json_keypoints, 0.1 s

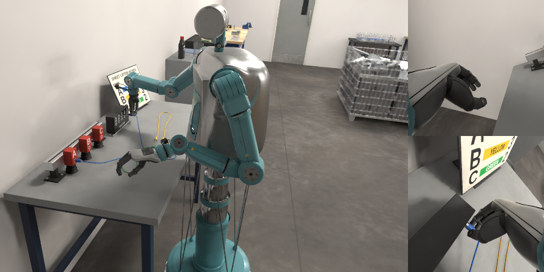R 414 -608 887, 12 37 -92, -32 -86 -39, 7, tips 15 34 124, 22 58 126, 4 55 125. L 400 219 974, 57 -3 -82, -78 -34 -53, 30, tips 15 -24 124, 21 -69 126, 4 -69 125. Base. Camera 312 1282 1615, -17 -89 -42, -99 15 6
{"right": {"points": [399.6, -652.3, 997.2, 418.0, -596.1, 891.9, 409.2, -619.8, 881.3], "thumb": [14.6, 34.2, 124.2], "index": [21.6, 57.8, 125.9], "middle": [4.5, 55.2, 125.5]}, "left": {"points": [331.7, 223.5, 1072.3, 380.6, 210.6, 960.7, 419.7, 227.9, 987.1], "thumb": [15.2, -24.1, 124.2], "index": [21.1, -69.2, 125.6], "middle": [4.2, -69.5, 125.0]}, "base": [0.0, 0.0, 0.000]}

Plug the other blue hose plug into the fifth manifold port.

{"right": {"points": [405.6, -652.5, 998.9, 424.0, -599.9, 892.2, 417.2, -617.1, 884.4], "thumb": [16.8, 54.2, 116.7], "index": [20.3, 44.9, 120.8], "middle": [4.8, 48.8, 122.4]}, "left": {"points": [331.7, 223.5, 1072.3, 380.6, 210.7, 960.6, 419.8, 228.0, 987.1], "thumb": [15.3, -23.8, 124.6], "index": [21.0, -68.9, 125.7], "middle": [4.1, -69.1, 125.4]}, "base": [0.0, 0.1, 0.000]}
